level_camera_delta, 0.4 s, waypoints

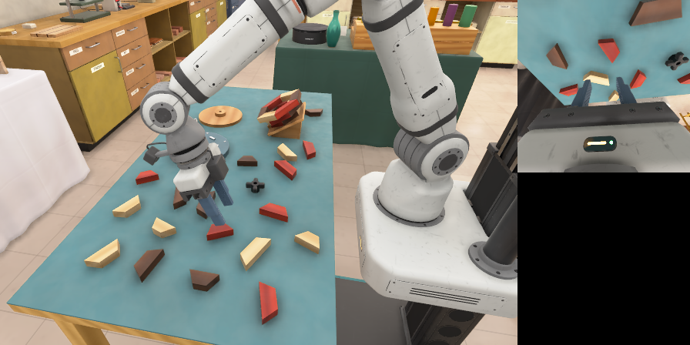R -70 416 444, 35 94 -6, 20 -1 98, 46. Base. Camera 513, 0 59 81, 100 0 0

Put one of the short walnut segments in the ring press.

R466538400498501492500 B500500500
